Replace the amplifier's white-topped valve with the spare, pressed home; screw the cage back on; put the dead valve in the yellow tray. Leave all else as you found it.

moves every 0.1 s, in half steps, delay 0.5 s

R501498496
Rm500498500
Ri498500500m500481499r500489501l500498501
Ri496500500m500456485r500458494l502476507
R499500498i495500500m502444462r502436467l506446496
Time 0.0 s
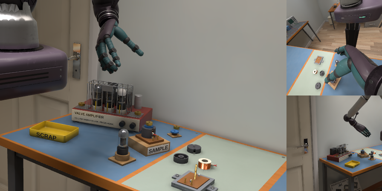C515 R494553534568567470446518418096t515488623i521606624m504606625r487607622l472604602e463452515

Ri496500500m502457456r503447447l507438468
Rm502480467r502475452l504460454
Rl502486464
Rm500498493r500500493
Rm500500495r500500498l501500497
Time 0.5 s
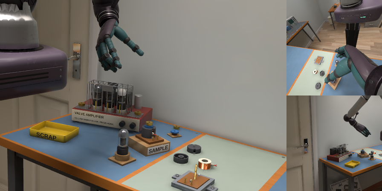C515 R494553534568567470446518418081t515488623i518606624m504563611r488565615l474579609e463452515

R501500496502502501500l501500498
R501506498507506498500r500500499l501500498
R502516501514514496500e514502494
R501528504525524493500l500500498e526504491
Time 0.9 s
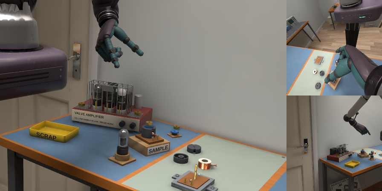C515 R494553534568567470446518418071t515488623i515605624m506543578r490540568l478538564e463452515

R500540508536538490500e538504484
R498550514545552488500e549504477
R496556522554568487500l500501499e557506471
R495556532560582487500e563508463
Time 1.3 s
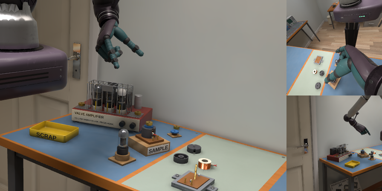C515 R494554535568567470444521420072t515488623i515605624m506544574r490540566l479538562e463452515

R493552544562596487500e568506455
R494546557565610492500e572508448
R496534570565622499500e572508440
R498522583563632504500e572508434
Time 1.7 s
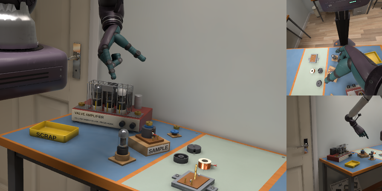C515 R494562537564570468428541444072t515488623i515605624m506544574r490540566l479538560e470453511

R505504595562640514500e569510431
R512488606560646524500e565510430
R528470611559646534500e559512428
R544454605553642539500e552512430
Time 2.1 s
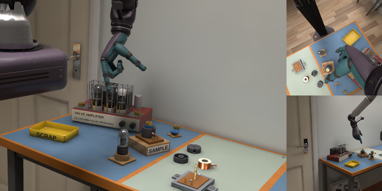C515 R492571546548579461417555510072t515488623i515605624m506544574r490540566l478539560e481454504

R558446592548630542500
R564446573540612539500
R561452554534590533500
R552462536526568526500
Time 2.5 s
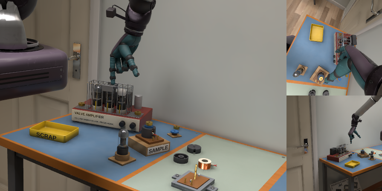C515 R492571563508594467453532582072t515488623i515605624m506544574r490540566l478539560e492456493

R535474521516544517500
hold
hold
hold
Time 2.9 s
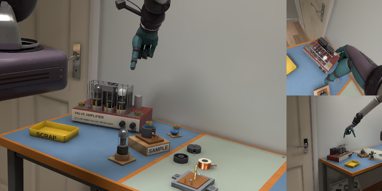C515 R501562578472596501518504598072t515488623i515605624m506544574r490540566l478539560e498457483

hold
hold
hold
R499498496
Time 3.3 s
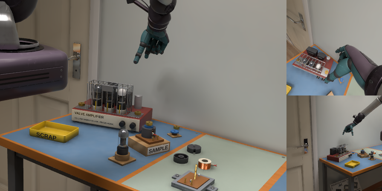C515 R504560581467594510531501595072t515488623i515605624m506544574r490540566l478539560e499457481

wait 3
R499516498t500506502i500488502
R499536498t500512501i500483501
R499572496i500485501
R499600496502500499500t500511500i500489500
R499622496t500510500i500487500
R499632496t500513500i500488500
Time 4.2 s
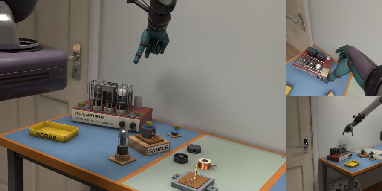C515 R504560580467594510531500595070t515488623i515603624m506544574r490540566l478539560e499458480

R499630496t500512500i500488500
R499622496t500511500i500495500
R499602496t500510500i500495500
R501582496t500509500i500496500
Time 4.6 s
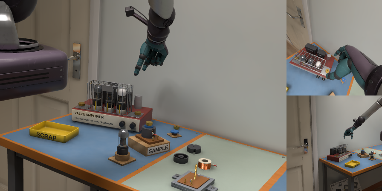C515 R504575580467594511531500595046t515503624i515584626m506544574r490540566l478539560e506468483

R499558498t501509498i501486497m500500499r500501499l500500499
R501540498t500502500i499498500m500500501
Rt501512497i501488497m500500499r500500499
R499510498t502523493i503480493m500500497r500500497l501500497
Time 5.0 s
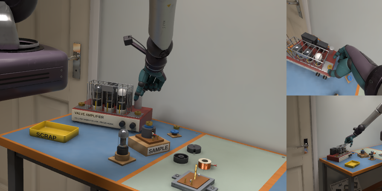C515 R504597580467594511531500595025t515518625i516573625m506543574r490540566l478539560e513485485

Rt499499501i499504501m500500501r500500501l501500501
Ri498512503m500500502
Rt498485504i497515503m500500502r500500502l500500502
hold
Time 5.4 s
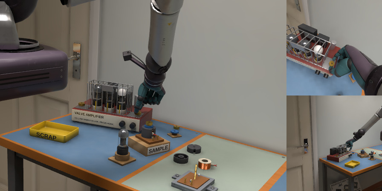C515 R505604580468594511531500595015t516525624i516566625m506543574r490541565l478539559e515492485

Rt500498500i500502500
Ri500499500
Ri500498500
hold
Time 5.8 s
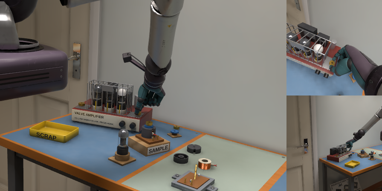C515 R505604580468594511531499595018t515524625i515571626m506543574r490540566l479539560e515493485

hold
R505502489
R508504481
R497504482
R482502490
R467500492
R459500490498500501500
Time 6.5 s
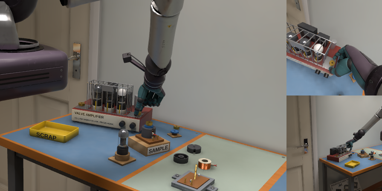C515 R505604580468594511531499595019t515523624i515571626m506543574r490540566l479539560e515493485

R460500482i501497499
R466498475i501494499
R481498471500500500500i501492499
R497498474i500494499
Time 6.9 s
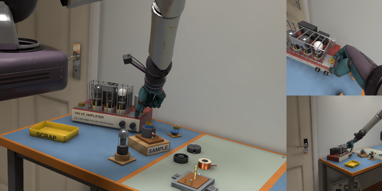C515 R504605578468594511531499595020t515523624i515572626m506543574r490540566l479539560e515493484

R514500481i500499500
R526500489i499502500
R534500498
R542498506
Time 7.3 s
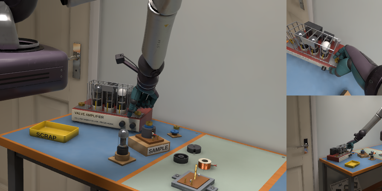C515 R498605575467594510531501595019t515523624i515571625m506543574r490540566l479539560e515491483

R544498515i498506501
R537500522i498511502
R524498526i497516503
R505500526i497520504
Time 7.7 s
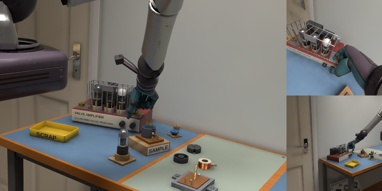C515 R499605572467594510531500595017t515523625i516567625m506543574r490540566l479539560e516492481

R481502521i497518503
R470500510i500502500
R463498497i501495499
R461498490i501493499
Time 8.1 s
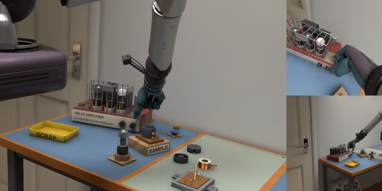C515 R506604574467594511531500595013t515523625i517558622m506543574r490540566l479539560e516493481

R463498483i500494500
R470498476i501493500
R483498474i501492499
R497498474i501493499
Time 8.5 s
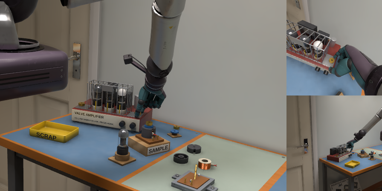C515 R504605577467594510531500595022t515523624i514577626m506543574r490540566l479539560e515493484

R512498481i500498499
R525500487i499501500
R534500498
R542500506i499504501
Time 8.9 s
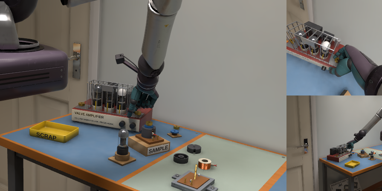C515 R498605575467594510531500595019t515523624i515572626m506543574r490540566l479539560e515491483

R544500515
R537500522i498511502
R521498527i497516503
R504498528i496521503
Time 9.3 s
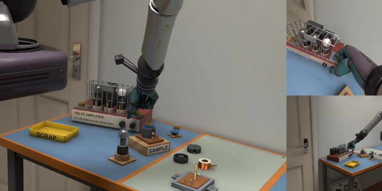C515 R500605572467594510531500595017t515523625i516566625m506543574r490540566l479539560e516492480

R481500521i498516501
R471498508i500501500
R465498498i501495500
R461498490i501492500
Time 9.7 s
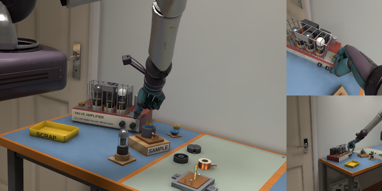C515 R506605574467594510531500595013t515523625i516560623m506543574r490540566l479539560e516493481

R463498483
R468498476i501493499
R483498474i501492499
R499498475i500493499
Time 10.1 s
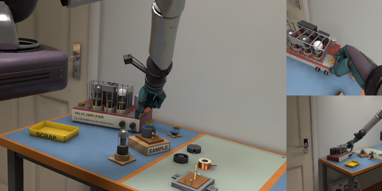C515 R504605577467594510531500595022t515523624i514577626m506543574r490540566l479539560e515493484

R514500481i500497500
R524500488i500501500
R534500498
R542498506i499504500
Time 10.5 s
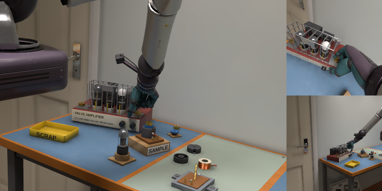C515 R498605575467594510531500595019t515523624i515572626m506543574r490540566l479539560e515491483

R544498515i498507501
R537498522i497512502
R522500525i496517503
R504498528i496521504
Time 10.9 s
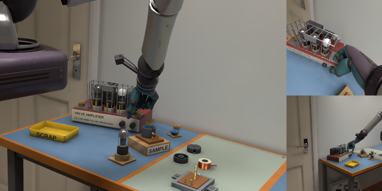C515 R499605572467594510531500595016t515523625i516566625m506543574r490540566l479539560e516492481

R481500521i497516502
R472498510i501500500
R465498498i501494499
R461498490
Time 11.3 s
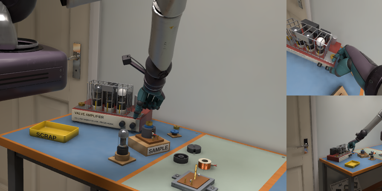C515 R506605574467594510531500595013t515523625i516559623m506543574r490540566l479539560e516493481

R463498483i500495500
R468498480i501493500
R482498497i501492499
R503498520i501493499
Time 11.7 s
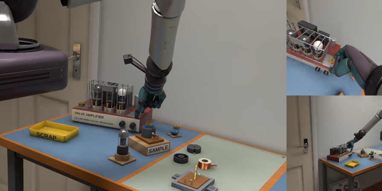C515 R504605578467594510531500595022t515523624i514577626m506543574r490540566l479539560e515493484

R526498531i500498499
R543498525i500501500
R538496513
hold
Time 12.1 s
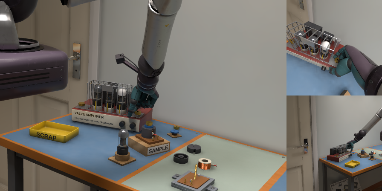C515 R498605576467594510531500595020t515523624i515572626m506543574r490540566l479539560e515491484

R508496500
hold
hold
hold
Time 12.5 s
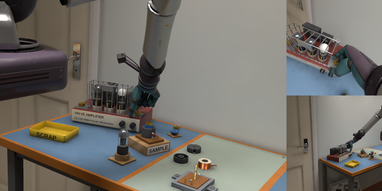C515 R502605580467594510531500595018t515523625i515569625m506543574r490540566l479539560e514493486

R499500498
R499502498
hold
hold
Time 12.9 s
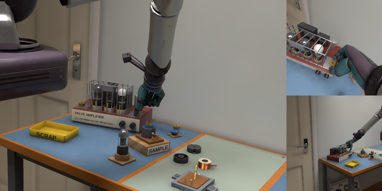C515 R504604580467594510531500595018t515523625i515570625m506543574r490540566l479539560e514493486

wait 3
R504498487
R509500478
R500500479
R485500487
R467498492
R457498489
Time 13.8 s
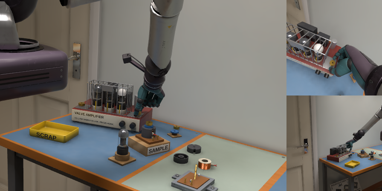C515 R504605580467594510531500595018t515523625i515570625m506543574r490540566l479539560e515493486

R458500481
R466500475i500493500
R483500472i500492499
R499498475i500494499
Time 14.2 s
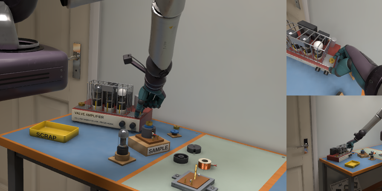C515 R504605577468594511532500595020t515523625i515574626m506543574r490540566l479539560e515493484

R514498481
R524498488i500499500
R534500498i500501500
R540500506i499503501
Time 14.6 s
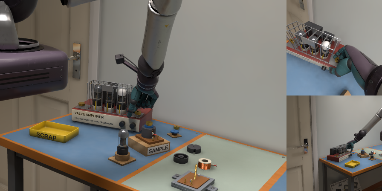C515 R498605574468594511531500595019t515523624i515570626m506543574r490540566l479539560e515492483

R542500515i498507501
R535500521i497511502
R522500525i497516503
R504500528i497520504
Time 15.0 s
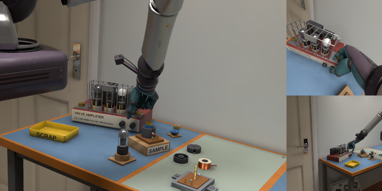C515 R500605572467594510531500595016t515523625i516565625m506543574r490540566l479539560e516492480

R484500520i498515502
R470498510i500501500
R463498497i501496499
R459498490i501494499
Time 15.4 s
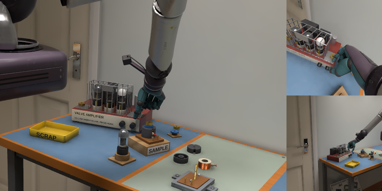C515 R507605574467594511531500595015t515523625i515564624m506543574r490540566l479539560e516493481

R463498483i501495499
R466498475i501492499
R481498473i501491499
R497498474i500492499
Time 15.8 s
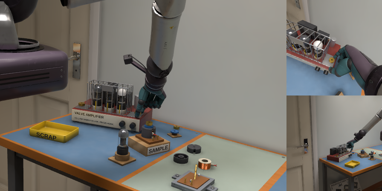C515 R504605577467594510531500595022t515523624i514576626m506543574r490540566l479539560e515493484

R514500481i500497500
R526500489i500501500
R534500498
R542500506i499504501
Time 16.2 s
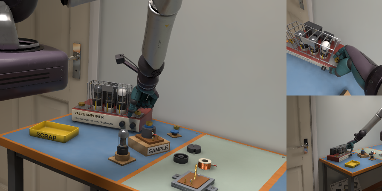C515 R498605575467594510531500595020t515523624i515572625m506543574r490540566l479539560e515491483

R544498515i498507502
R539498522i497512502
R522500525i496517503
R505500526i496521503
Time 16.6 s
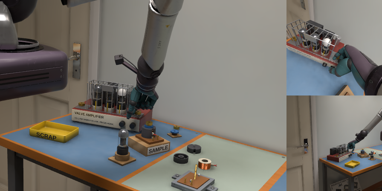C515 R499605572467594510531500595016t515523625i516566625m506543574r490540566l479539560e516492480

R482500520i497516502
R470498510i500501500
R463498497i501495500
R461498490i502492499
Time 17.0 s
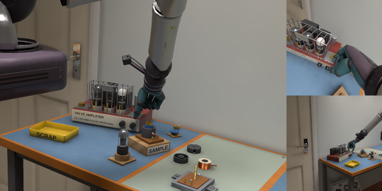C515 R506605574467594510531500595013t515523625i516559623m506543574r490540566l479539560e516493481

R463498483
R467498478i501492499
R483498474i501491499
R499498475
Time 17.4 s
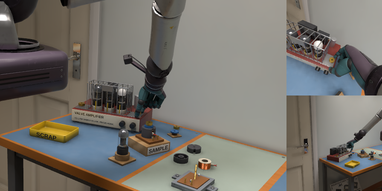C515 R503605577467594510531500595022t515523624i514576626m506543574r490540566l479539560e515493484

R514500481i500497500
R525500487i499501500
R534500498i499503500
R543500504
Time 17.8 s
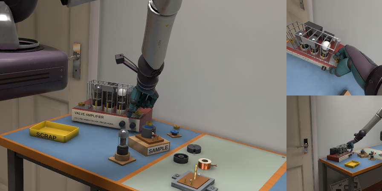C515 R498605575467594510531500595019t515523624i515572625m506543574r490540566l479539560e515491483

R544498515i498507501
R539498522i497512502
R521500527i497516503
R504500528i497520504
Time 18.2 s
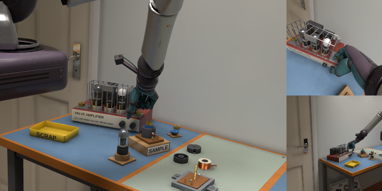C515 R500605572467594510530500595016t515523625i516564624m506543574r490540566l479539560e516492480

R482500520i498513502
R471498508i501500500
R463498497i501495499
R461498490i501493499
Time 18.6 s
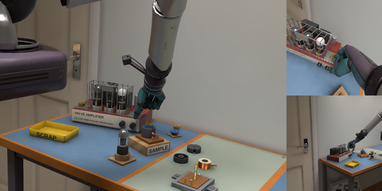C515 R506605574468594511531500595014t515523625i516562623m506543574r490540566l479539560e516493481

R463498483i500494499
R468498480i500492499
R482498497i501491499
R503498520i501492499
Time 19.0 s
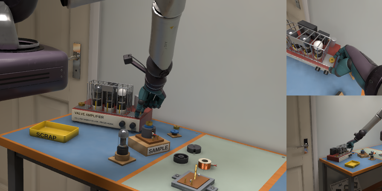C515 R503605577467594510531500595021t515523624i515576626m506543574r490540566l479539560e515493484

R526498531
R543498525i500501500
R538496513
R524496505i499503501
